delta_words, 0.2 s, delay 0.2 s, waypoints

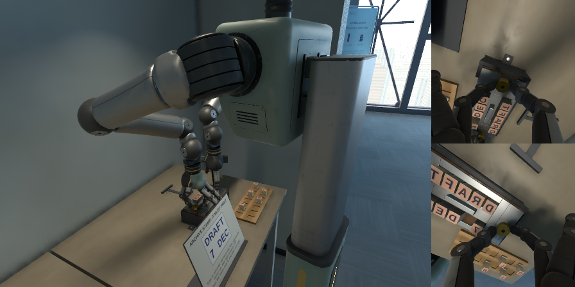R -15 557 916, 1 100 0, -18 1 98, 22, tips 0 -20 145, 23 102 130, 0 19 146, -23 102 129. L -93 558 768, 0 100 0, -98 0 18, 24, tips 0 21 145, 23 -102 129, 0 -21 147, -23 -103 129. Base. Camera 1423, -1 37 93, 100 3 0

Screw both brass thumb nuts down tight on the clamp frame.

R left 1 cw 24 close 16t500511496i500494505m500484494r500494505 L right 0 cw 26 close 18t500493497i500505504m500516495r500506505 B500500500
